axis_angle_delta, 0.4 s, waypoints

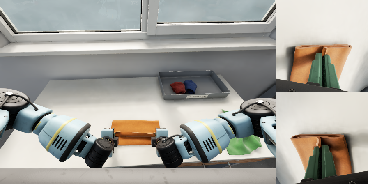R 372 -104 794, 57 1 -82, -82 0 -57, 3. L 373 134 792, 58 1 -81, 81 0 58, 3. Base. Head 0 48. Camera 156 0 1380, 67 0 -74, 0 -100 0

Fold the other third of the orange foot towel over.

right position: -0.4 -0.1 -0.2; rotation: -0.14 0.99 0.02 3.3; gripper: 1.8
left position: -0.5 0.0 0.0; rotation: -0.01 1.00 0.01 4.1; gripper: 1.8
base: 0.0 0.0 0.0
head: 0.0 -0.1
